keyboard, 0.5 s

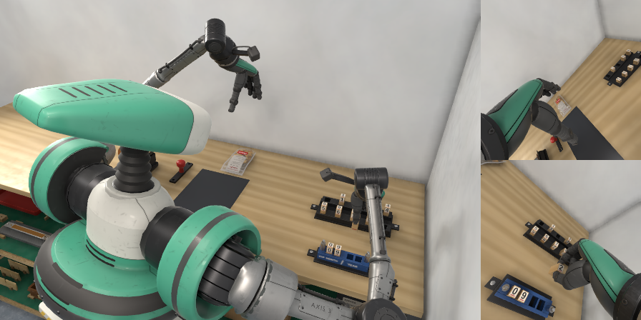R 329 692 853, 1 100 1, 37 -1 93, 6, tips 15 33 124, 15 63 125, 7 44 65, -10 41 58, -21 41 53. L 21 434 1028, 0 100 0, -62 0 -79, 96, tips 15 12 123, 21 -106 124, 4 -106 125, -13 -107 122, -28 -104 102. Base. Camera 807, 1 52 86, 100 -2 0

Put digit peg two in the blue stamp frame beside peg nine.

R> a18 f19 s54 x6 middle 0 1 -1 ring -1 1 -1 little 0 1 -1
